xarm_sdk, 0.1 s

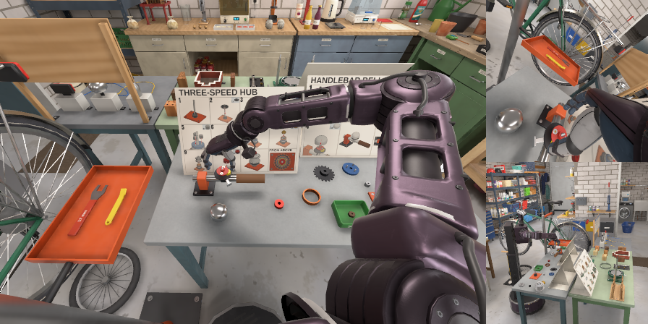R 478 -146 140, 0 0 -100, 60 80 0, 57, tips 13 4 105, 20 75 106, 6 74 106, -8 35 50, -18 34 46. Base. Head -27 47. Camera 122 -39 552, 61 -31 -73, -45 -89 0
arm.set_servo_cartesian([477.7, -145.7, 139.6, 179.9, 0.2, 143.3])
arm.set_gripper_position(605)
arm.move_thumb(13.0, 4.4, 105.1)
arm.move_index(19.8, 74.7, 106.0)
arm.move_middle(5.9, 74.1, 105.5)
arm.move_ring(-8.4, 34.5, 50.1)
arm.move_little(-18.2, 33.7, 45.5)
base.move(0.0, 0.0, 0.0)
head.move(-26.9, 47.1)

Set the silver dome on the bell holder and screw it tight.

arm.set_servo_cartesian([435.4, -120.6, 131.3, 179.9, 0.1, 152.3])
arm.set_gripper_position(759)
arm.move_thumb(13.0, -3.5, 104.7)
arm.move_index(20.0, 81.7, 105.6)
arm.move_middle(4.9, 81.6, 105.0)
arm.move_ring(-8.4, 34.0, 51.7)
arm.move_little(-18.1, 32.9, 48.8)
